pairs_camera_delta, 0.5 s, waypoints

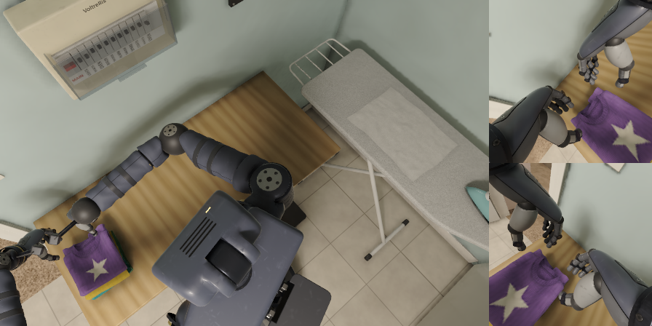R -512 214 1080, 5 62 78, -80 -44 40, 45, tips 15 17 124, 21 77 125, 4 77 125, -13 77 122, -28 80 109. L -604 273 1057, 24 50 83, 24 80 -55, 46, tips 15 -17 124, 21 -77 125, 4 -77 126, -13 -78 121, -28 -80 109. Base. Camera 1266, 0 -38 -92

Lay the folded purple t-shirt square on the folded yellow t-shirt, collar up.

R: position x=+4 y=+0 z=-3 rotation rx=+0.1 ry=-0.3 rz=+0.1 grip=+1 thumb thumb_x=+0 thumb_y=-1 thumb_z=+0 index index_x=+0 index_y=+1 index_z=+0 middle middle_x=+0 middle_y=+1 middle_z=+0 ring ring_x=+0 ring_y=+0 ring_z=+0 little little_x=+0 little_y=+0 little_z=+0 | L: position x=+4 y=+1 z=-4 rotation rx=+0.1 ry=-0.2 rz=+0.1 grip=+1 thumb thumb_x=+0 thumb_y=+1 thumb_z=+0 index index_x=+0 index_y=+0 index_z=+0 middle middle_x=+0 middle_y=-1 middle_z=+0 ring ring_x=+0 ring_y=+0 ring_z=+0 little little_x=+0 little_y=+1 little_z=+0 | base forward=-110 left=+0 turn_left=+0.0
